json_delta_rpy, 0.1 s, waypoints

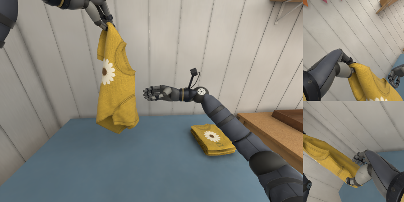R 611 -40 350, -34 93 -9, 94 34 0, 59, tips 15 9 125, 21 84 125, 4 84 125, -13 85 122, -27 84 111. L 613 89 592, 51 -39 -77, -61 46 -64, 0, tips 11 -44 123, 22 -48 125, 4 -53 128, -12 -47 122, -28 -88 110. Base. Head -5 25. Camera 142 -8 538, 90 -8 -42, -9 -100 0

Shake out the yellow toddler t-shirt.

{"right": {"position": {"x": -2.2, "y": 6.2, "z": -0.2}, "rotation": {"roll": -0.2, "pitch": 0.0, "yaw": -0.4}, "thumb": {"thumb_x": 0.4, "thumb_y": -0.4, "thumb_z": 0.0}, "index": {"index_x": 0.0, "index_y": 0.2, "index_z": 0.0}, "middle": {"middle_x": 0.0, "middle_y": 0.2, "middle_z": 0.0}, "ring": {"ring_x": 0.0, "ring_y": -0.2, "ring_z": 0.0}, "little": {"little_x": -0.9, "little_y": 3.5, "little_z": -1.5}}, "left": {"position": {"x": -0.6, "y": 0.0, "z": -0.2}, "rotation": {"roll": 0.0, "pitch": 0.0, "yaw": 0.1}, "thumb": {"thumb_x": 9.3, "thumb_y": -36.5, "thumb_z": -22.7}, "index": {"index_x": -4.9, "index_y": 23.5, "index_z": -12.8}, "middle": {"middle_x": 1.3, "middle_y": 18.4, "middle_z": -10.2}, "little": {"little_x": 0.9, "little_y": -0.5, "little_z": -0.2}}, "base": {"forward": 0.0, "left": 0.0, "turn_left": 0.1}, "head": {"pan": -0.4, "tilt": 0.1}}
